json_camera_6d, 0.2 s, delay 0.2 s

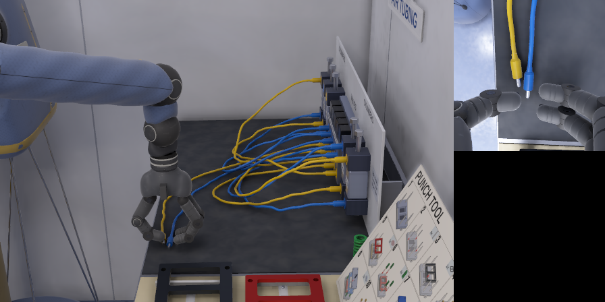R -127 199 1546, 3 93 36, 100 -2 -4, 20, tips 0 -22 159, 15 21 160, -15 21 160. Base. Camera 821, -3 -92 -40
{"arm": {"position": [-0.127, 0.199, 1.546], "rotation": [0.030, -0.362, 0.932, 0.999, -0.019, -0.040], "gripper": 0.020, "thumb": [0.000, -0.022, 0.159], "index": [0.015, 0.021, 0.160], "middle": [-0.015, 0.021, 0.160]}, "base": [0.000, 0.000, 0.000]}

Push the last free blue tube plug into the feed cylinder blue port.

{"arm": {"position": [-0.125, 0.217, 1.552], "rotation": [0.018, -0.360, 0.933, 0.999, -0.029, -0.030], "gripper": 0.020, "thumb": [0.000, -0.023, 0.159], "index": [0.015, 0.021, 0.160], "middle": [-0.015, 0.021, 0.160]}, "base": [0.000, 0.000, 0.000]}
